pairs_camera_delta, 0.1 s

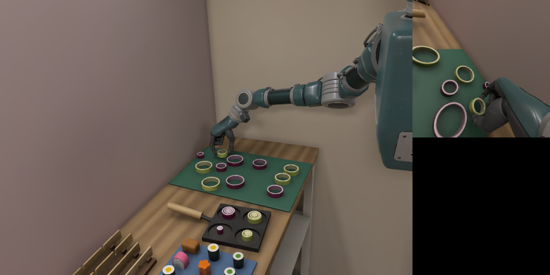R 60 51 1310, 7 90 44, -100 4 7, 22, tips 15 20 124, 15 71 125, 6 44 72, -10 40 65, -22 39 58. Base. Camera 660, -9 -90 -43

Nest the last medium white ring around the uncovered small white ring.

position x=+0 y=-11 z=-19 rotation rx=-0.1 ry=+0.2 rz=+0.1 grip=-3 thumb thumb_x=+0 thumb_y=+2 thumb_z=+0 index index_x=+0 index_y=-2 index_z=+0 middle middle_x=+0 middle_y=+0 middle_z=+0 ring ring_x=+0 ring_y=+0 ring_z=+0 little little_x=+0 little_y=+0 little_z=+0 | base forward=+0 left=+0 turn_left=+0.0
